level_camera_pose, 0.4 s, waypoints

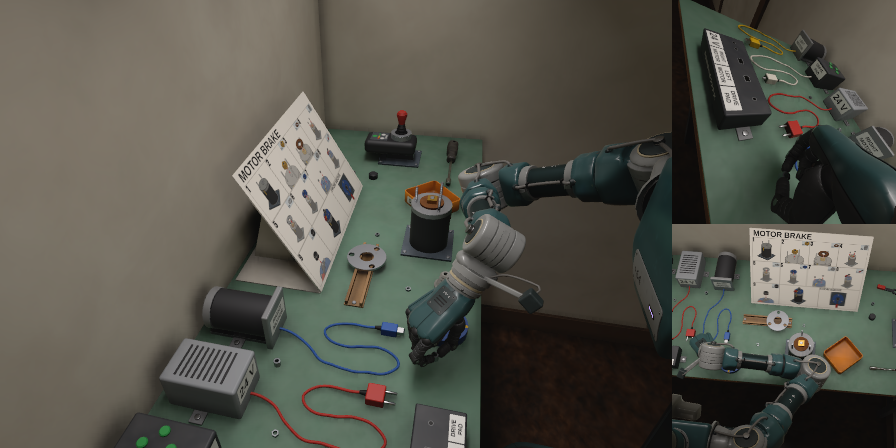R 136 649 490, 0 100 -1, -88 0 -47, 1, tips 17 34 106, 18 57 108, 7 44 66, -10 41 59, -22 41 54. Base. Camera 682, -2 59 80, 100 4 0
R534662372500600499412500453001t500500500i500500500m500500500r500500500l500500500 B500500500

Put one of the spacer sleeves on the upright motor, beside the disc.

R535646391500600500413500450000t500503499i501497498m500501500r500500499l501499500
